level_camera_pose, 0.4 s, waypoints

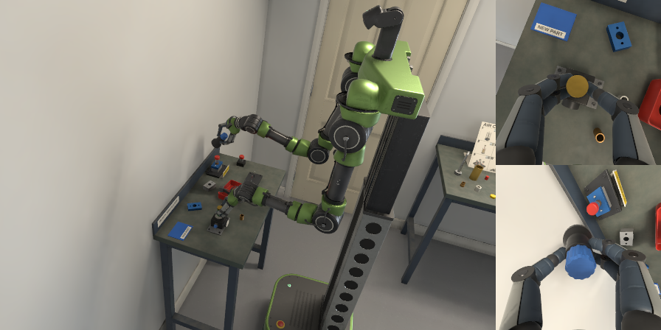R -56 991 1642, -52 83 20, 54 50 -67, 28, tips 0 -24 144, 12 23 146, -12 21 145. L -30 1145 1245, -54 84 3, 9 2 100, 14, tips 0 16 144, 12 -16 146, -12 -16 146. Base. Camera 2094, 5 57 82, 100 -9 0
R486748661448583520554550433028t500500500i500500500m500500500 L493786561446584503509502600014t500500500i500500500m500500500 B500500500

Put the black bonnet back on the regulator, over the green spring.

R486748661448583520554550433014t500533484i500474490m500475490 L493788561446584504509502600000t500491496i500509497m500509497
